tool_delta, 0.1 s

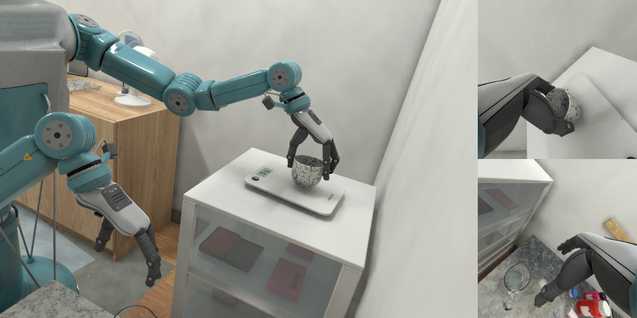R -127 393 429, 0 100 0, 90 0 -43, 96, tips 15 -12 123, 21 106 124, 4 106 125. L 213 296 705, 0 100 0, -91 0 41, 69, tips 16 -9 125, 21 -97 127, 4 -89 125. Camera 1167, 6 39 92, 99 -16 0

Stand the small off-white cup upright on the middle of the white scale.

R500500500 L500500509500500500485t499485499i500504501m500506500
